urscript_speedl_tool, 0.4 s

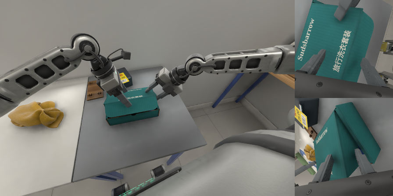R 24 364 324, -65 76 3, 73 64 -22, 50. L -85 323 275, 38 93 -3, 30 -15 -94, 81. Base. Head -23 50. Camera 1275, 0 77 64, 100 0 0

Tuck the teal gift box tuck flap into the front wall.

speedl(in_tool([0.086, -0.058, -0.052, -0.04, -0.07, -0.13]), a=5) # right
rq_move(142) # right
speedl(in_tool([0.009, 0.005, 0.050, -0.01, -0.05, 0.19]), a=5) # left
rq_move(67) # left
set_base([0.000, 0.000, 0.000])
set_head([0.00, 0.00])
